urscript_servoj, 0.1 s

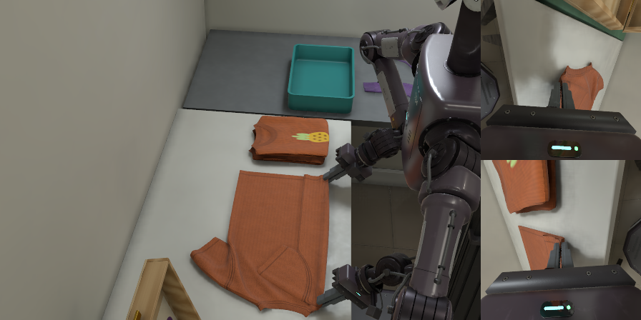R joints 45 54 -139 128 83 -52 -48, 300 -196 24, 70 2 -71, -71 -1 -70, 3. L joints 34 69 -128 130 72 -42 -44, 287 246 24, 71 1 -71, 71 1 71, 3. Torso joints 767. Base. Camera 328 1131 1245, 13 -74 -66, -99 -17 -1
servoj([0.7851, 0.9401, -2.4244, 2.2254, 1.4476, -0.9036, -0.8453]) # right
rq_move(248) # right
servoj([0.5978, 1.2027, -2.2306, 2.2608, 1.2512, -0.7313, -0.7648]) # left
rq_move(248) # left
set_torso([0.767])
set_base([0.000, 0.000, 0.0000])

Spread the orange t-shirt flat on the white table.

servoj([0.7671, 0.9606, -2.3900, 2.2323, 1.4249, -0.8923, -0.8494]) # right
rq_move(213) # right
servoj([0.5921, 1.2147, -2.2091, 2.2702, 1.2332, -0.7349, -0.7644]) # left
rq_move(213) # left
set_base([0.000, 0.000, -0.0002])
